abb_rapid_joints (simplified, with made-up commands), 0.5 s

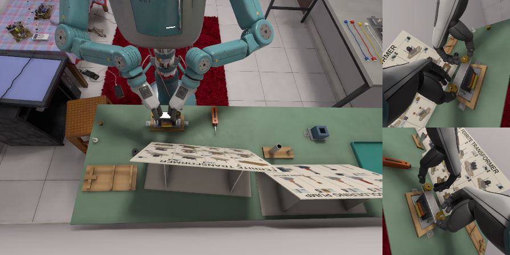R joints 49 18 -58 100 28 -75 31, 495 -15 911, 0 -1 -100, 86 52 0, 29, tips 15 25 124, 24 69 125, 6 69 125. L joints 55 33 -65 105 39 -66 32, 496 80 912, -1 0 -100, -84 53 1, 29, tips 15 -25 124, 23 -69 125, 6 -69 125. Torso joints 349. Base. Camera 868 86 1558, -42 6 -90, 3 100 6
T_ROB_R: MoveAbsJ [48.9,18.1,-57.9,99.7,28.2,-75.0,30.5], v10, fine, tool0;
T_ROB_R: g_MoveTo 29.3;
T_ROB_R: Set_thumb [14.8,24.9,124.0];
T_ROB_R: Set_index [23.9,69.4,125.4];
T_ROB_R: Set_middle [6.0,68.8,125.0];
T_ROB_L: MoveAbsJ [54.7,32.8,-64.7,104.8,38.9,-66.5,32.2], v10, fine, tool0;
T_ROB_L: g_MoveTo 28.9;
T_ROB_L: Set_thumb [15.5,-25.1,124.3];
T_ROB_L: Set_index [23.5,-68.9,125.3];
T_ROB_L: Set_middle [5.9,-69.0,125.4];
Set_torso [349.1];
Set_base [0.0,0.0,0.0];

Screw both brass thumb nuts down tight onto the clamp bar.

T_ROB_R: MoveAbsJ [60.4,19.0,-62.1,77.5,78.5,-66.5,-41.6], v200, fine, tool0;
T_ROB_R: g_MoveTo 29.6;
T_ROB_R: Set_thumb [14.8,24.3,124.8];
T_ROB_R: Set_index [23.9,69.4,125.6];
T_ROB_R: Set_middle [6.0,68.9,124.9];
T_ROB_L: MoveAbsJ [49.1,15.2,-61.7,100.5,8.4,-103.6,80.1], v150, fine, tool0;
T_ROB_L: g_MoveTo 29.5;
T_ROB_L: Set_thumb [15.6,-25.1,124.4];
T_ROB_L: Set_index [23.5,-69.0,125.3];
T_ROB_L: Set_middle [6.7,-69.6,125.2];
